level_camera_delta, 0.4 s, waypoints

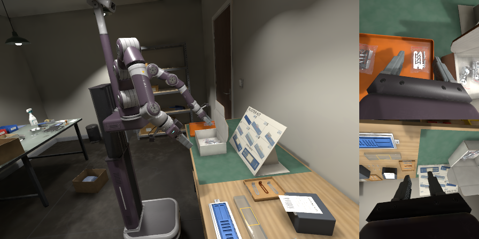R -4 343 682, 59 79 17, -28 0 96, 44. L 210 522 1380, 63 77 -8, -13 0 -99, 74. Base. Camera 618, -4 32 95, 99 11 0

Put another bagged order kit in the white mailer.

R500500500 L520565498500500500500
